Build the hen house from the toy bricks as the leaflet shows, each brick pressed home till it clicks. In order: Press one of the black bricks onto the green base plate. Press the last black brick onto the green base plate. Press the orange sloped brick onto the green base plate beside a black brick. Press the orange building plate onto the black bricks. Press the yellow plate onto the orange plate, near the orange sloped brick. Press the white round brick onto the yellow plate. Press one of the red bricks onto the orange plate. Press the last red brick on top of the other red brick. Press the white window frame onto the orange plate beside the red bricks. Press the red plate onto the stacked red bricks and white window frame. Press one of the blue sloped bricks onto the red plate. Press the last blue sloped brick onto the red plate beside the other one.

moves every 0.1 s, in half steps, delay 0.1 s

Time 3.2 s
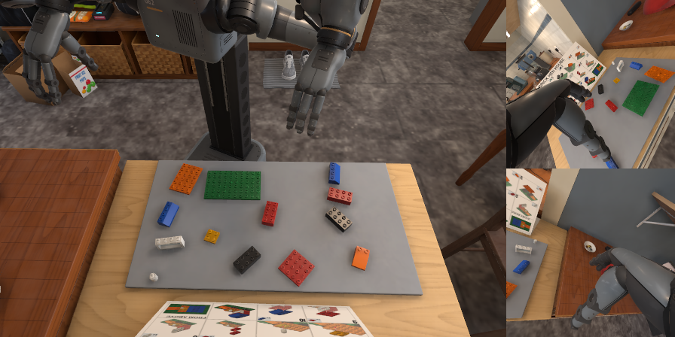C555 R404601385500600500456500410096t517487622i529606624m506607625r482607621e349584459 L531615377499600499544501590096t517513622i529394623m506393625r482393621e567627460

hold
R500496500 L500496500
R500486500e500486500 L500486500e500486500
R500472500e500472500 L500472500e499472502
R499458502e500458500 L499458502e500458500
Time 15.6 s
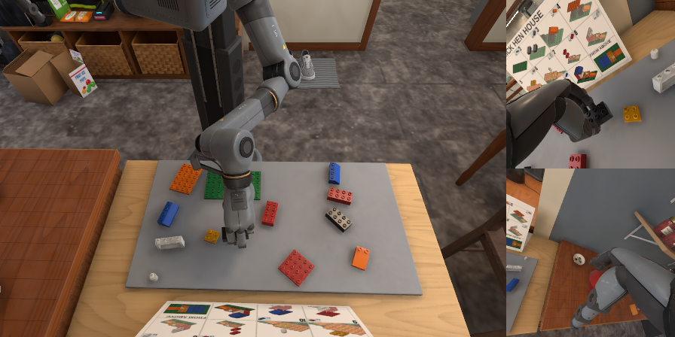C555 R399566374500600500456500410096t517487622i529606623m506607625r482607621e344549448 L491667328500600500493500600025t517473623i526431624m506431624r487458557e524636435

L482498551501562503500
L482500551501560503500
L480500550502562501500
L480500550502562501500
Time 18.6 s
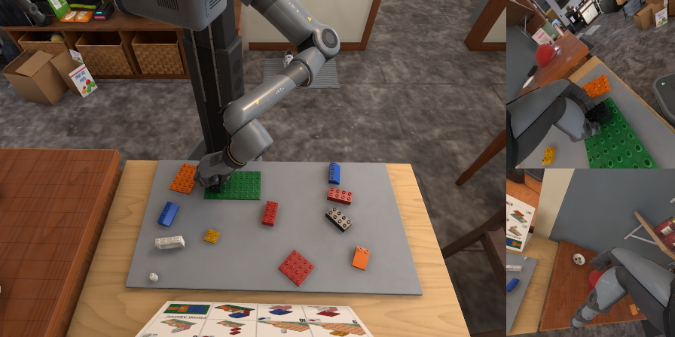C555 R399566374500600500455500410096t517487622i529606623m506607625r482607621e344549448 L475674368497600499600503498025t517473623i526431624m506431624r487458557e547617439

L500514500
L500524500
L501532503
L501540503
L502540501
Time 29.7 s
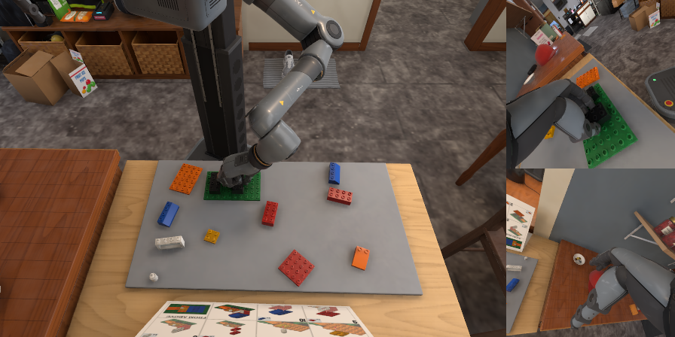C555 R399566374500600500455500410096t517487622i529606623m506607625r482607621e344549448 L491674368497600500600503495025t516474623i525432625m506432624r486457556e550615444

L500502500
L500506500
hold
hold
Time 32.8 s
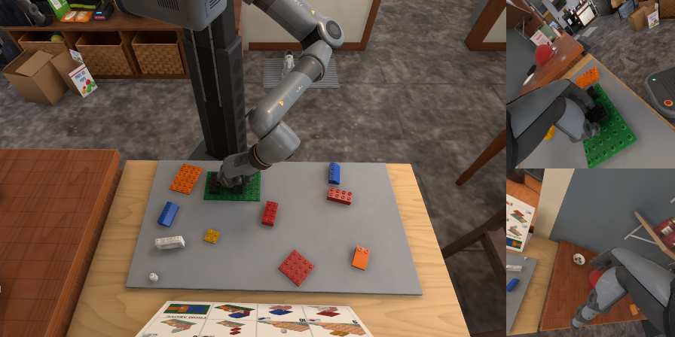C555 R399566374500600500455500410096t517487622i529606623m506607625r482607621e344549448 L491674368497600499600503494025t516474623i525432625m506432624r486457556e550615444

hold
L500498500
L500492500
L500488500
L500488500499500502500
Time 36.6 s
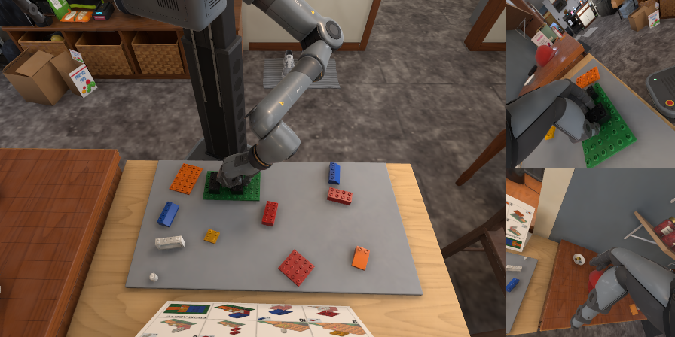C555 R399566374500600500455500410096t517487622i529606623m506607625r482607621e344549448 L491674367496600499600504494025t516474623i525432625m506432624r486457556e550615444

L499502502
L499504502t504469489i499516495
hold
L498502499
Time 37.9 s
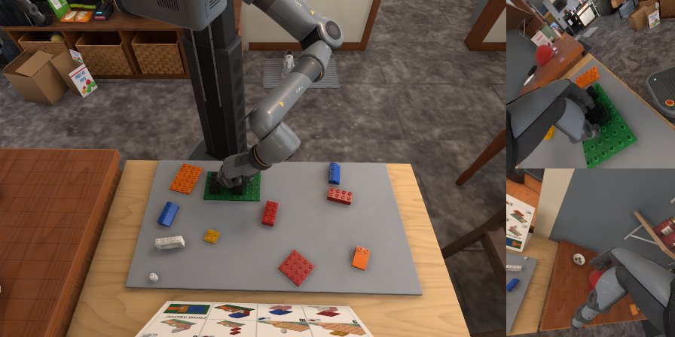C555 R399566374500600500455500410096t517487622i529606623m506607625r482607621e344549448 L491675368496600499600503494029t516477623i526431625m506431625r486457556e550615444

L500482500t500502500i500497500m500498500
L500474500t500507500i501493500m500493500r500501504
L500472500t501506500i500495500m500494500r500503506
L500478500t501504500m500496500r500503507
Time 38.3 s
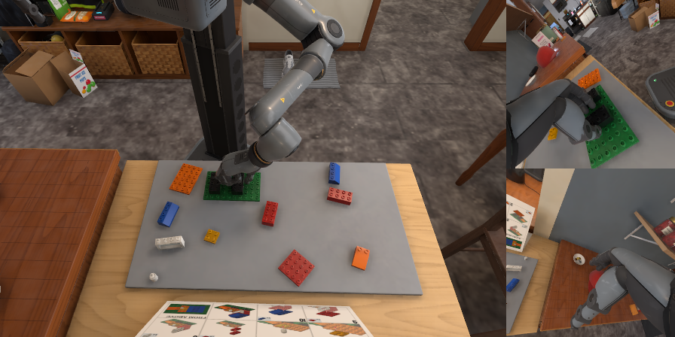C555 R399566374500600500455500410096t517487622i529606623m506607625r482607621e344549448 L491671368496600499600504494039t516481624i526425625m506426625r487458558e550614444

Lr500501505
L500498500r500500504
Lr500500503
Lt500499500
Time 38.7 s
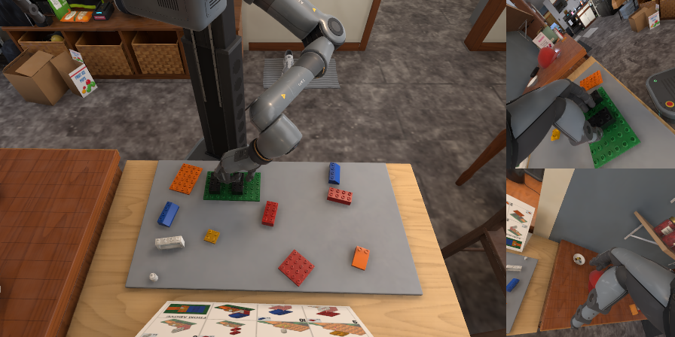C555 R399566374500600500455500410096t517487622i529606623m506607625r482607621e344549448 L491669368496600499600504494043t517483623i526424625m506424625r487460565e551614444

Lt500500501i500498500m500501500
Lt500507501i501491501m500510495
Lt500518501i502482501m500523480
Lt500525498i502476499m500529462
Lt500523497m500520458
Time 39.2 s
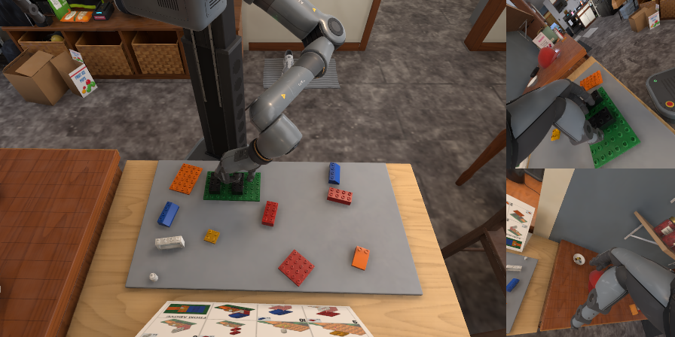C555 R399566374500600500455500410096t517487622i529606623m506607625r482607621e344549448 L491669367496600499600504494048t517490625i527415626m506436618r487460566e551614444

Li501489498m500509475
hold
Lm500500496
hold
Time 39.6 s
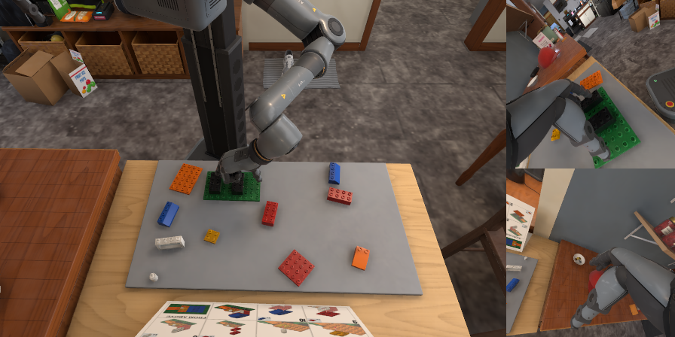C555 R399566374500600500455500410096t517487622i529606623m506607625r482607621e344549448 L491669367496600499600504494071t517513622i529395624m506456579r487460566e551614444

L503498499500496500500t500495501i499505501
L509496495500488500500t500489502i499510501
L520492487500476500500t500489502i499511501
L534490476502462501500t500487501i499512500
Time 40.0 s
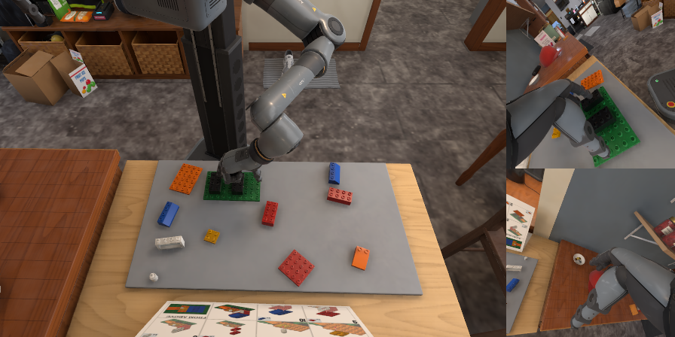C555 R399566374500600500455500410096t517487622i529606623m506607625r482607621e344549448 L491669367496600499600504498063t517508623i528401625m506456575r487460566e551614445

L543488470503450499500t500489500i499511500
L550488466503442499500t500490500i499511500e509494531
L553488464500438500500t500490500i499511500
L554490462501438498500t500489500i499510500
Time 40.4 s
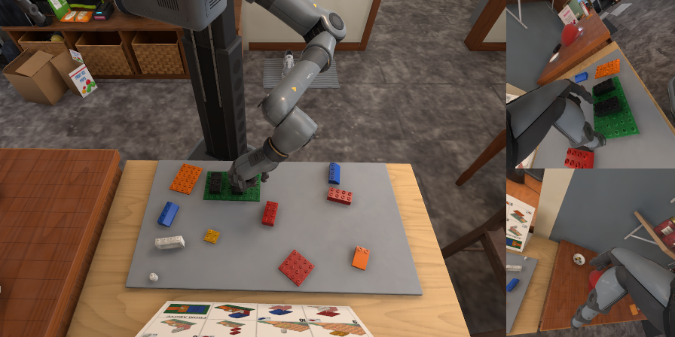C555 R399566374500600500455500410096t517487622i529606623m506607625r482607621e344549448 L500666361497600499595503532042t517494624i527415625m506456575r487460566e552613451

L553494464501438498500i499505500
L554498462500436500500t500500499i500504499
L554500462500438500500t501489498i499516497m500500497r500499498
L554500462501438498500t500499500i500501500m500501500r500500501
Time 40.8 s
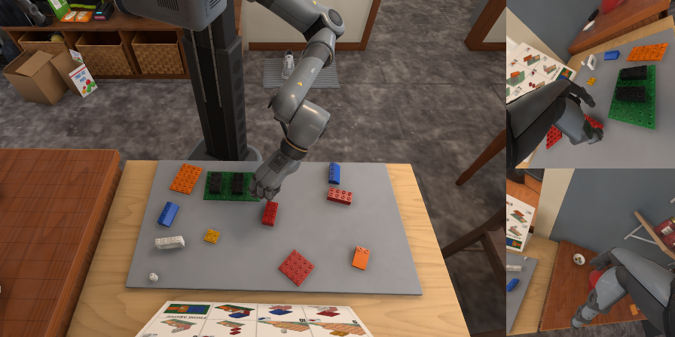C555 R399566374500600500455500410096t517487622i529606623m506607625r482607621e344549448 L512665353497600499570503572027t517484624i526425625m506456575r487460566e552614456

L551500463501438498500t501493500i500504500m500500499r500499500
L551500463501436498500t500503500i501492501m500500501r500500501
L551502463501436498500t500502500
L551502463501438498500
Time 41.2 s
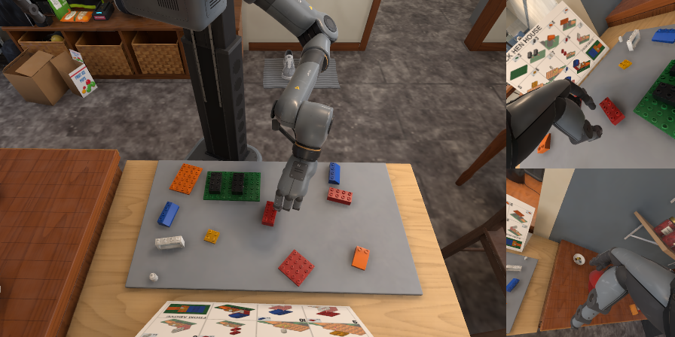C555 R399566374500600500455500410096t517487622i529606623m506607625r482607621e344549448 L524665345497600499530502595020t517479623i526430624m506456574r487459566e548619457

L552500461501438498500
L554500462501436498500
L552500461501438498500
L552500461501438498500
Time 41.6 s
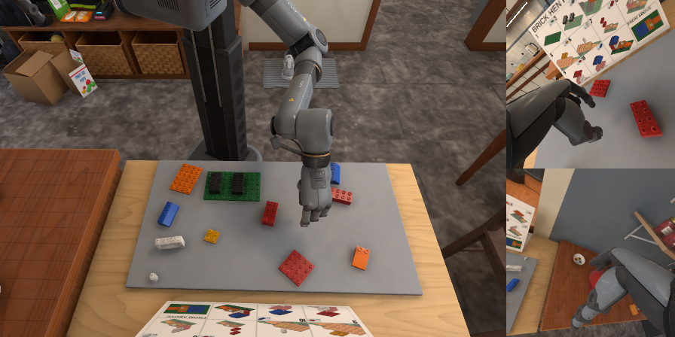C555 R399566374500600500455500410096t517487622i529606623m506607625r482607621e344549448 L536665337497600499484501599025t517482623i526425625m506456575r487459566e542626452

L552500461501436498500
L551500463502436496500
L551500463502438496500
L552500461501438498500
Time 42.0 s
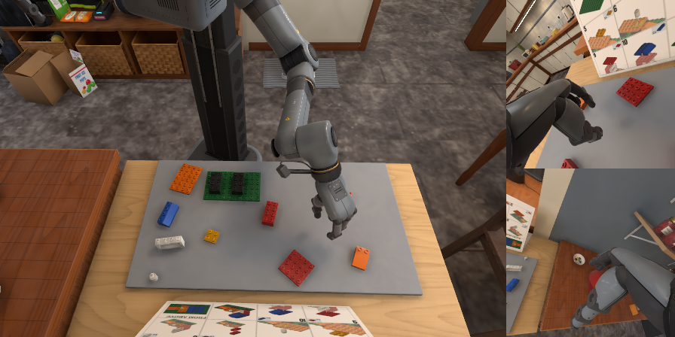C555 R399566374500600500455500410096t517487622i529606623m506607625r482607621e344549448 L547665329498600499441500581025t517482623i526425625m506456575r487460566e535630440

L554500462501436498500
L554500462501436498500
L551502463502440496500
L547504463502444496500
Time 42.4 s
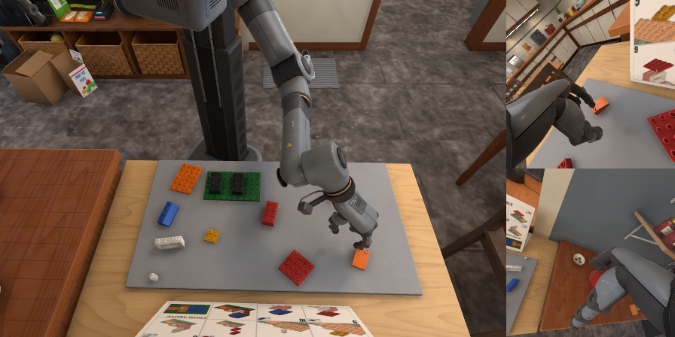C555 R399566374500600500455500410096t517487622i529606623m506607625r482607621e344549448 L559665322498600499411499546025t517482623i526425625m506456575r487460566e528628424

L538510472501454498500
L524516483501470498500
L512520493501486498500
L505512498
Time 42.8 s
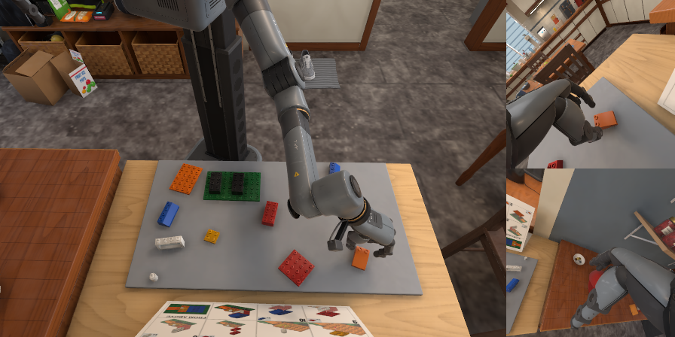C555 R399566374500600500455500410096t517487622i529606623m506607625r482607621e344549448 L567668316499600499401499514025t517482623i526425625m506456575r487460566e521621409

L500506500498498499500
hold
L498502499
hold
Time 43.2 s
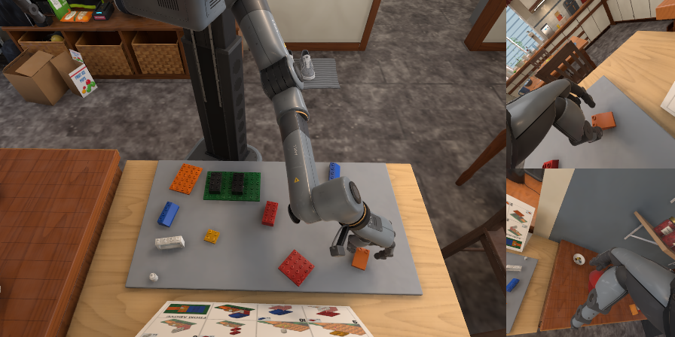C555 R399566374500600500455500410096t517487622i529606623m506607625r482607621e344549448 L568670315500600499401500511025t517482623i526425625m506456575r487460566e521620407

hold
hold
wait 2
L501498503
hold
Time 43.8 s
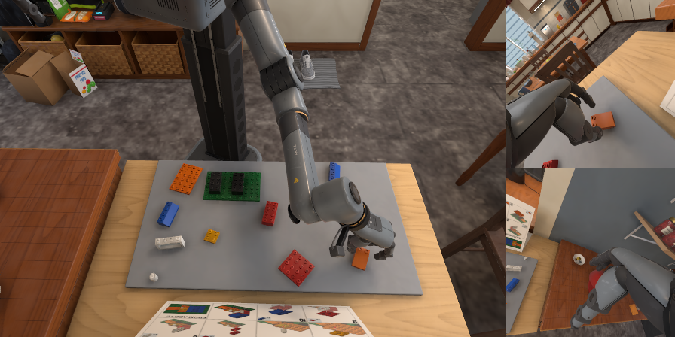C555 R399566374500600500455500410096t517487622i529606623m506607625r482607621e344549448 L568670315500600499401500511025t517482623i526425625m506456575r487460566e520620407

hold
hold
L501510503
L502520505502502501500
L502526505
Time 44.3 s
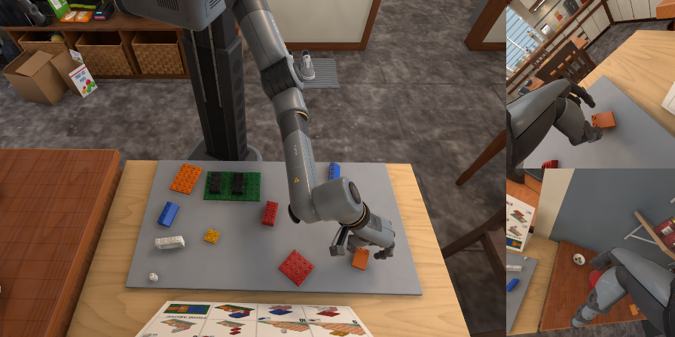C555 R399566374500600500455500410096t517487622i529606623m506607625r482607621e344549448 L568671316500600499401500512025t517482623i526425625m506456575r487460566e521621408

L501526503500500500500
L500520500
L500510500
hold
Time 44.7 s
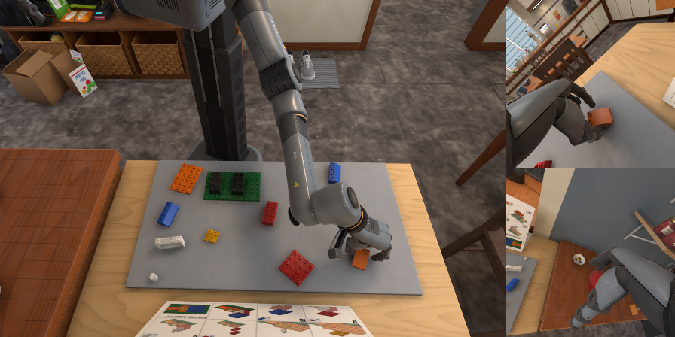C555 R399566374500600500455500410096t517487622i529606623m506607625r482607621e344549448 L568676316499600499401500512025t517482623i526425625m506456575r487460566e520621408

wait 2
Lt500494500i500505500
Lt500488500i499510500
Lt500492500i499508500
Lt500492498i499508498m500500499r500500499
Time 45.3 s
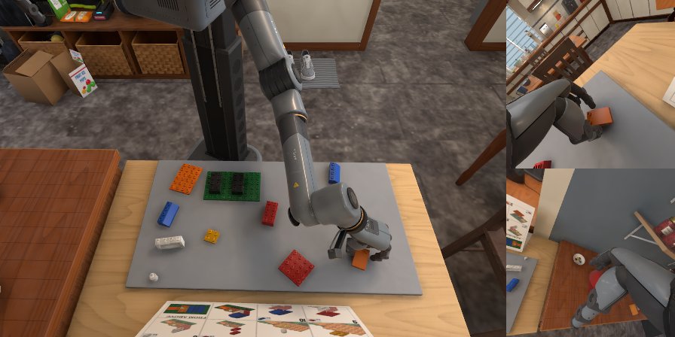C555 R399566374500600500455500410096t517487622i529606623m506607625r482607621e344549448 L568676316500600499401500512017t517477623i526430625m506456575r487460566e520621408

Lt502480494i499519493m500500497r500500497
Lt504468488i498530487
L500496500t505467487i498531486m500500497r500500497
L500490500t506466487i497532486m500500497r500500497
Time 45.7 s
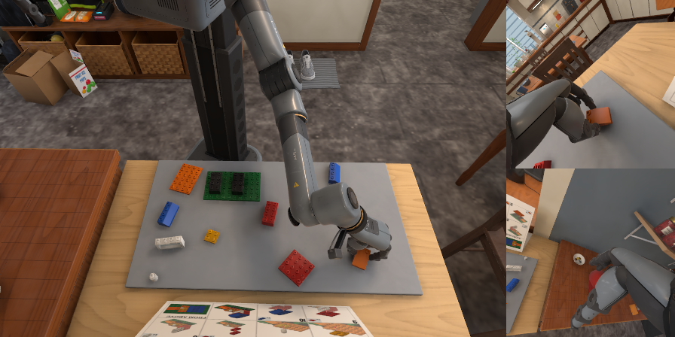C555 R399566374500600500455500410096t517487622i529606623m506607625r482607621e344549448 L568676316500600499401500512013t515474623i525433624m506456572r487459564e520621408

L500480500m500500497
L500474500t509467487m500500497r500500497
L500476500i497532485m500500497
Li497531486m500500497r500499497
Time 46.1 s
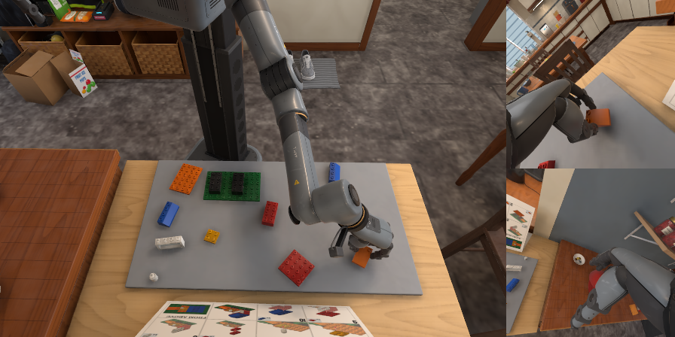C555 R399566374500600500455500410096t517487622i529606623m506607625r482607621e344549448 L568673316500600499401500512012t512473623i525433624m506456569r487459561e520621408

Lt510468487m500500497
hold
Lt510469488i498530487m500499498r500499498
L496498503500504500500
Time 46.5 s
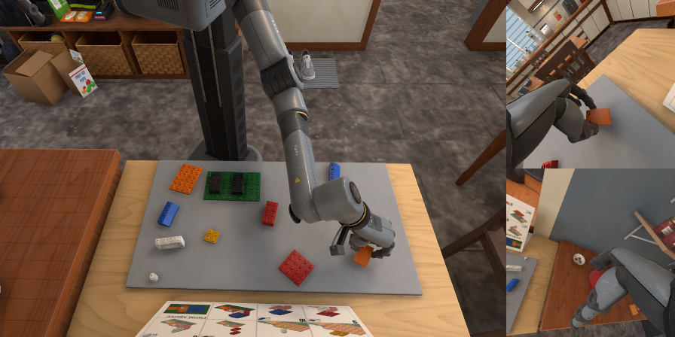C555 R399566374500600500455500410096t517487622i529606623m506607625r482607621e344549448 L568671316499600499401500512012t513473623i525433624m506456565r487458558e521621408

L493496505500512500500
L486494511500526500500e524518538
L478492518500542500500t509470488i498529487e536526560
L470488525502554501500
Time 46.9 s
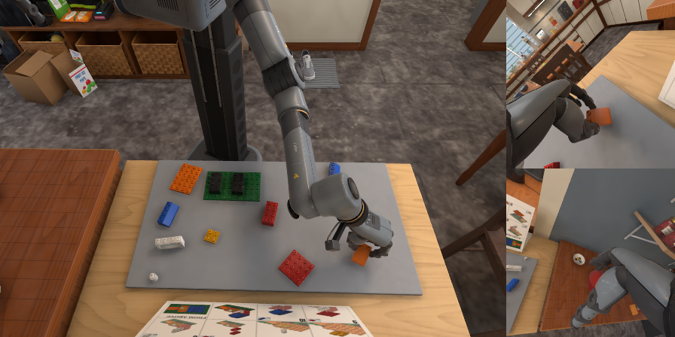C555 R399566374500600500455500410096t517487622i529606623m506607625r482607621e344549448 L567671317500600499402500522013t515473623i525433624m506455564r486458556e523623412

L466486528502558501500t508470489
L467486526499562502500t507469488i497530487
L467488526499564502500
L467490526500564500500
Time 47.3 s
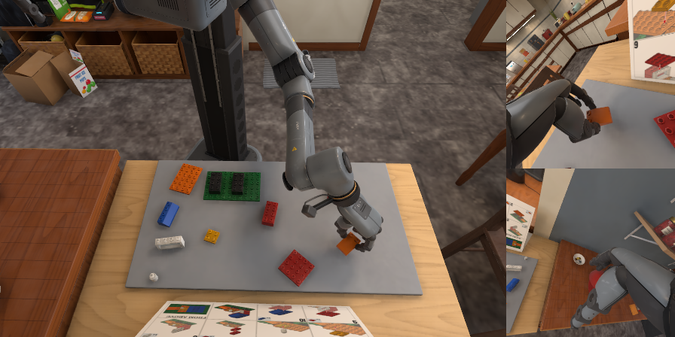C555 R399566374500600500455500410096t517487622i529606623m506607625r482607621e344549448 L560668322500600500420500560013t516473623i525433624m506455564r486458556e531628428

L466496528502562501500
L467498526501562503500e540484551
L465498525501564503500
L467498526500564500500
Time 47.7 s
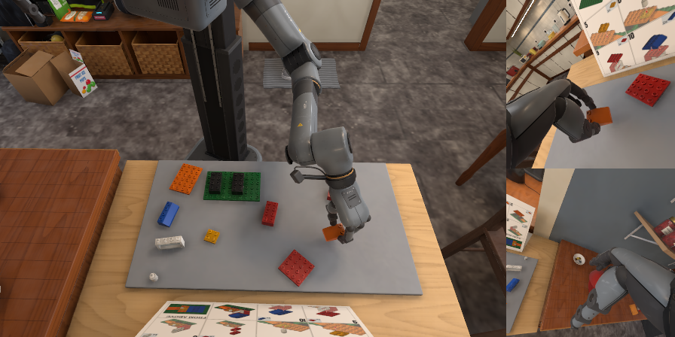C555 R399566374500600500455500410096t517487622i529606623m506607625r482607621e344549448 L553667328500600500456500590013t516473623i525433624m506455564r486458556e538627440

L467498526499564502500
L467498526501564503500
L467496526502564501500
L468498525502562501500
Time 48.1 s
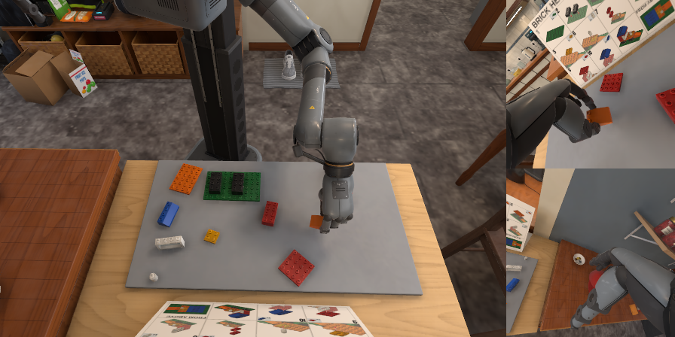C555 R399566374500600500456500410096t517487622i529606623m506607625r482607621e344549448 L545666334501600500502500600013t516473623i525433624m506455564r486458556e546621448

L468498525501562503500
L467498526501562503500
L467496526502564501500
L467496526502564501500
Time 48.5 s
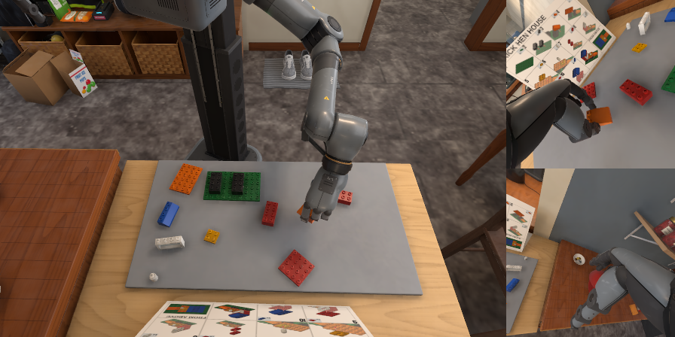C555 R399566374500600500455500410096t517487622i529606623m506607625r482607621e344549448 L538666339501600500547500588013t516473623i525433624m506455564r486458556e551615449

L468496525502564501500
L468498525502564501500
L466498524502564501500
L465498525504564502500
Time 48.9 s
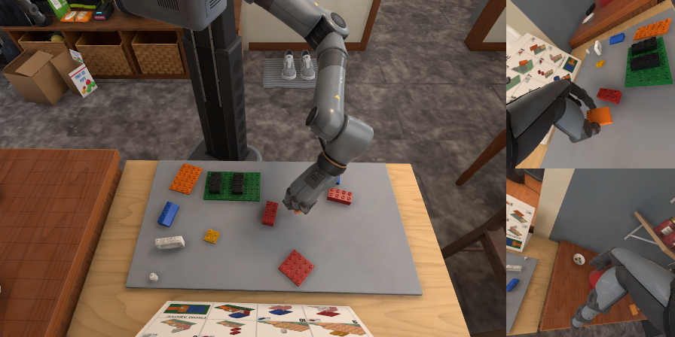C555 R399566374500600500455500410096t517487622i529606623m506607625r482607621e344549448 L530665345501600499582499557013t516473623i525433624m506455564r486458556e552611445

L467496526502562501500
L467496526502562501500
L468496525502564501500
L465498525503564499500
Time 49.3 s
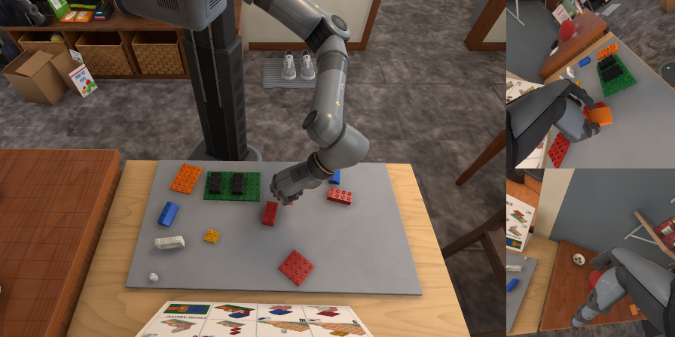C555 R399566374500600500455500410096t517487622i529606623m506607625r482607621e344549448 L523665350501600500599499514013t516473623i525433624m506455564r486458556e552610438

L465500525503562499500
L465500525502562501500
L465500525502564501500
L467500526502564501500
